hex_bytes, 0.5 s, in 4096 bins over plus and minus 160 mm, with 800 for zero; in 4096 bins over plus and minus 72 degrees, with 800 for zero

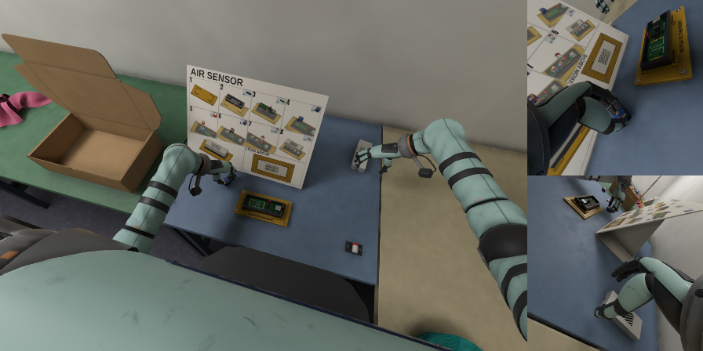R 330 605 384, 0 100 0, -92 0 39, 59, tips 13 4 105, 20 76 106, 5 76 105. L -127 663 371, 0 100 0, -86 0 -50, 15, tips 13 -26 104, 20 -54 105, 5 -53 105. Base. Head 16 59. Camera 682, 0 86 51, 100 0 0

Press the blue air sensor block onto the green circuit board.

8008008008008008004388008008008008008008008008009037B05907FE7FE8B9FF5800800800800800800800800800800800800800800
